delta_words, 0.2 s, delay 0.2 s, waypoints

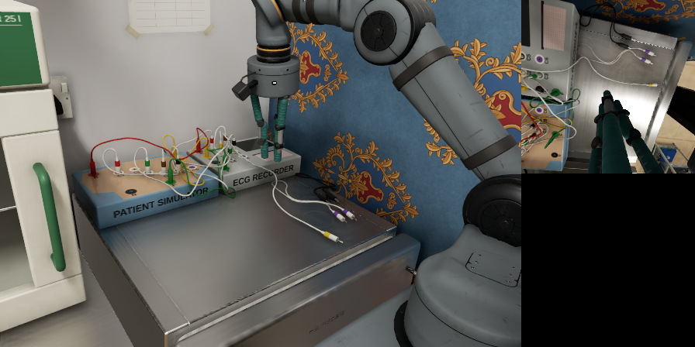R 43 308 798, 6 99 12, 100 -6 0, 20. Camera 451, 2 41 91, 100 -5 0

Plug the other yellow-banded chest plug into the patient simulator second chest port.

R right 58 down 30 near 52 tipnear 15 ccw 7 tipright 7
